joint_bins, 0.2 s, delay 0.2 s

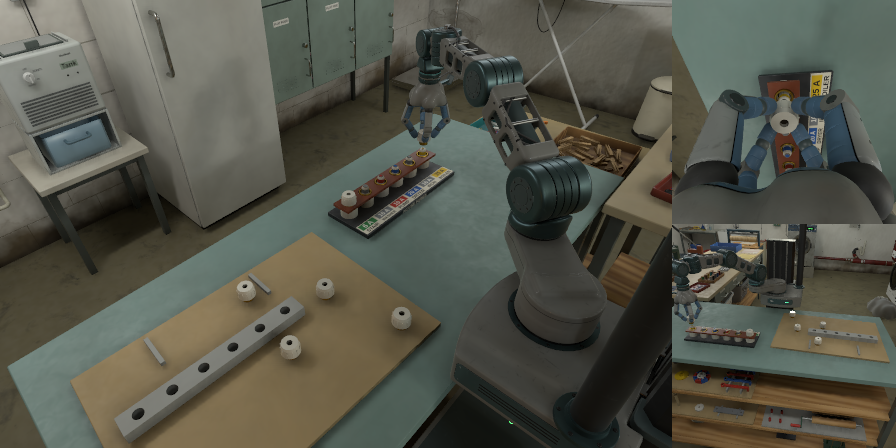R joints 49 -19 55 43 0 82 -160, 622 -387 128, 0 0 -100, -65 76 0, 33, tips 0 -26 157, 26 0 157, 0 27 157, -26 0 157. Torso joints 578. Base. Camera -38 634 771, 56 -53 -64, -72 -69 -4

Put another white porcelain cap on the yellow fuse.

129 126 129 134 128 121 131 29 128 128 128 128 128 128 128 128 128 128 128 128 128 128 128 128
